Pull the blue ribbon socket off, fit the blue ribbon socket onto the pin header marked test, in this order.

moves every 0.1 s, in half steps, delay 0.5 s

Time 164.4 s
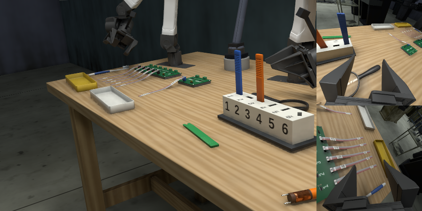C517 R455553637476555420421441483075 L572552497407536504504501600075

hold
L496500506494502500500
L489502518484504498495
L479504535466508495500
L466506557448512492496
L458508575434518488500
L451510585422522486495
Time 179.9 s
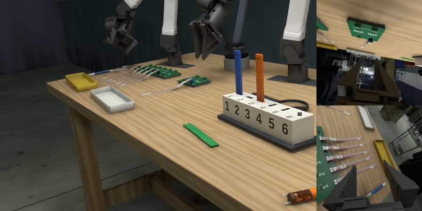C517 R455553637476555420421441483075 L531558575433565464553508416034

hold
hold
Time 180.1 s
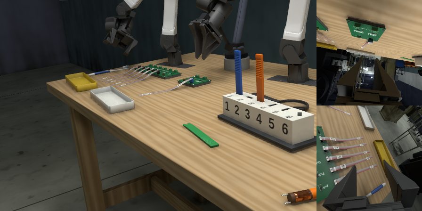C517 R455553637476555420421441483075 L531558575433565464553508416034

hold
hold
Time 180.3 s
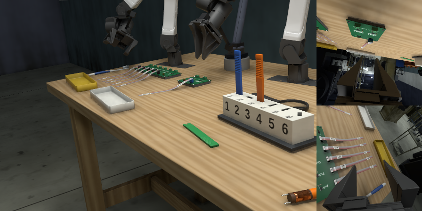C517 R455553637476555420421441483075 L531558575433565464553508416034

hold
hold
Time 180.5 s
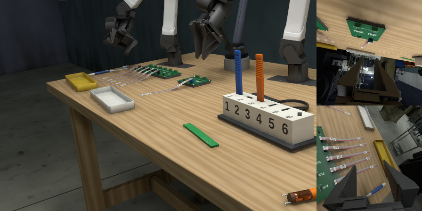C517 R455553637476555420421441483075 L531558575433565464553508416034

done
